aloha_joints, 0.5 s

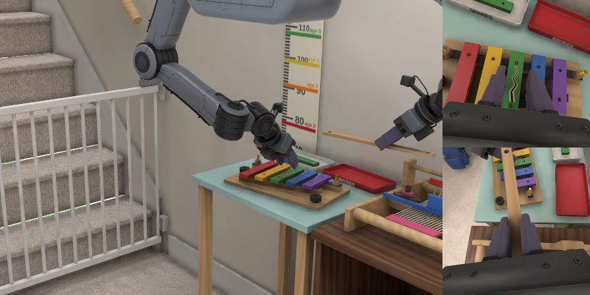R joints 29 55 -62 110 -51 3 -154, 321 -109 191, -11 72 -69, 99 15 0, 19. L joints -4 34 -81 106 73 -43 -154, 284 164 81, 70 11 -71, 15 -99 0, 34. Torso joints 589. Base. Camera -933 -908 622, 64 71 -30, 74 -67 1
[-0.070, 0.594, -1.410, 1.845, 1.267, -0.757, -2.693, 0.36, 0.512, 0.961, -1.090, 1.927, -0.897, 0.059, -2.692, 0.20, 0.589, 0.000, 0.000, 0.000]

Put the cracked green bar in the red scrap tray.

[-0.068, 0.576, -1.403, 1.746, 1.176, -0.738, -2.579, 0.36, 0.512, 0.961, -1.090, 1.926, -0.896, 0.059, -2.692, 0.00, 0.589, 0.000, 0.000, 0.000]
